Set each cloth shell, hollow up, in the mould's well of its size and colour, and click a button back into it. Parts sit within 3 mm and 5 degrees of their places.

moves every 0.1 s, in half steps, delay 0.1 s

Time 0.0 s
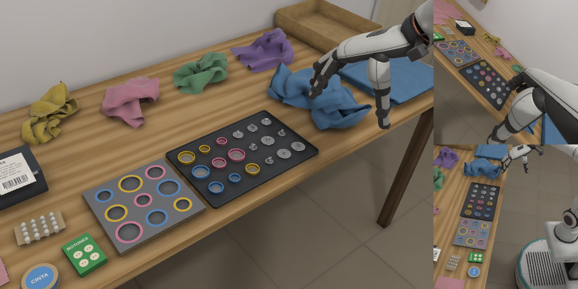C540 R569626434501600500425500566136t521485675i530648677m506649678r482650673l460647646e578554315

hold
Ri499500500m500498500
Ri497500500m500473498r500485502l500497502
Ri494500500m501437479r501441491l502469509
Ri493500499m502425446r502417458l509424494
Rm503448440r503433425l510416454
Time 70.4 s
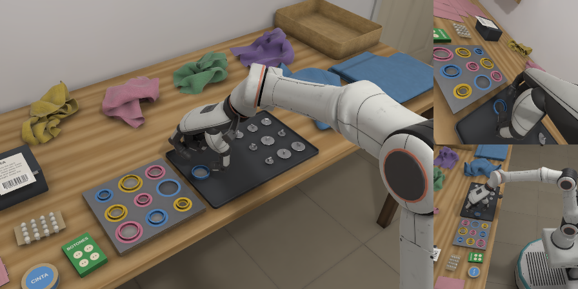C540 R489678440500600500412500547029t523531656i523602657m509562605r486557594l470555584e563580341

R500530497
R502524499
R502516499
hold
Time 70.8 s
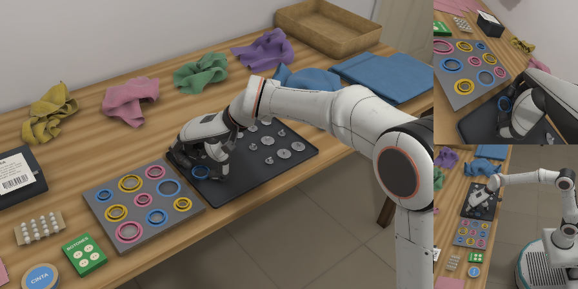C540 R489685440500600500412500547029t523531656i523602657m509562605r486557594l470555584e562581342

hold
Rt500503499i500497500
Rt500505499i500495500
hold
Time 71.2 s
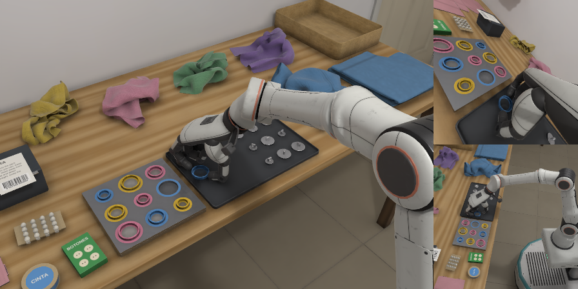C540 R489685440500600500412500548025t523534655i524599656m509562606r486557594l470555584e562581342

Rt501505500i501495500
Rt500502499i500498499m500500499r499500499
Rt500504498i500496498m500500496r500500496l500501497
Rt500505498i501496498m500499495l501500496
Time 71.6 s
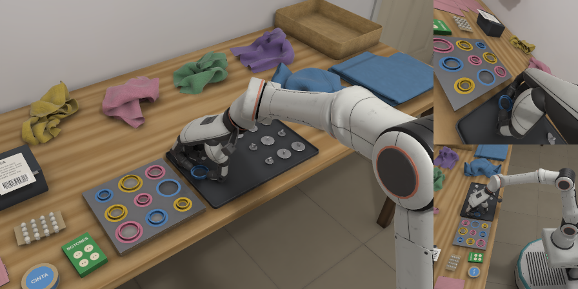C540 R489685440500600500412500548023t524535655i524597656m509562604r486557592l470556583e562581342

R502492499m500500495r500500496l501501496
R502482499m500500495r500500496l501501496
R502464499m500500496r500500496
R498454497500498500500m500500496r500501496l500501497
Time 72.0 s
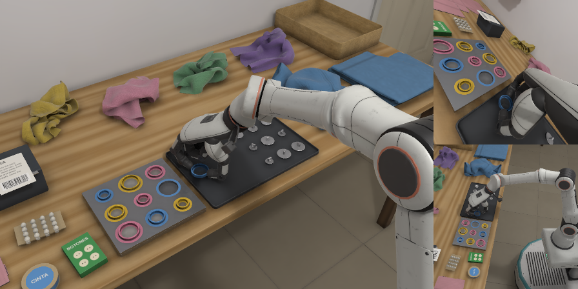C540 R490682440500600500412500547022t524536654i524597656m509561597r486557587l470557578e563580341

R481450484500496500500m500500496r500501496l500501497
R462458468500494500500m500500496r499501496l500501497
R443474452500494500500m500500496r499501496l500501497
R437490447500494500500
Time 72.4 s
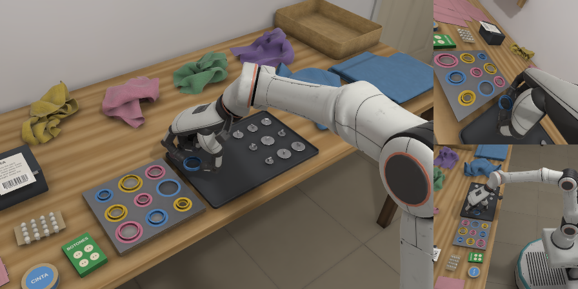C540 R482673434500600500410500544022t524536654i524597656m509562592r486558582l469558574e562579337

R442502450m500502498r500502498l500501498
R456506463500496500500
R471508474
R485508486498496501500m500501499r499502499
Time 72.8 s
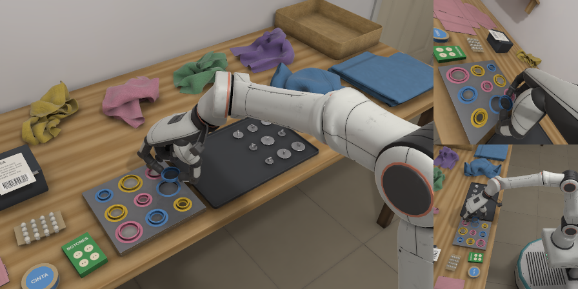C540 R472675425501600500409501542023t524536654i524597656m509563590r486559580l469559572e560578335

R493504493
hold
hold
hold
R504508499
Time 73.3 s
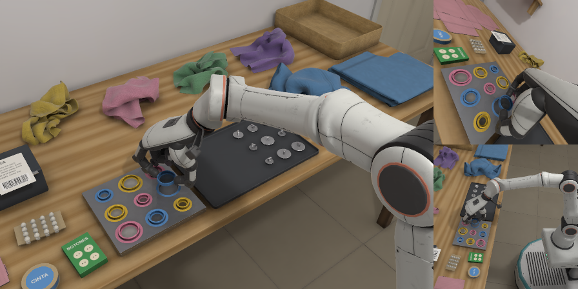C540 R471675424500600499408500540023t524536654i524597656m509564589r485561580l469560572e560579336

R507518500
R504522499
R503518500
R502514499
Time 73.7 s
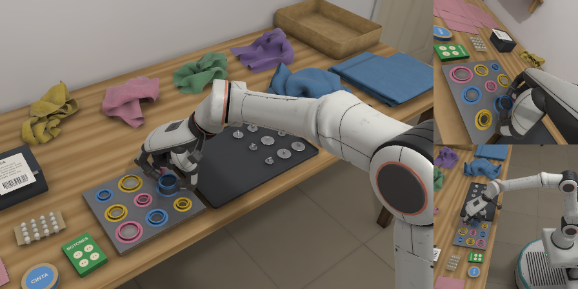C540 R471679425500600499409500540023t524536654i524597656m509564589r485561580l469560572e559579337

R502510499
hold
R502500499
hold
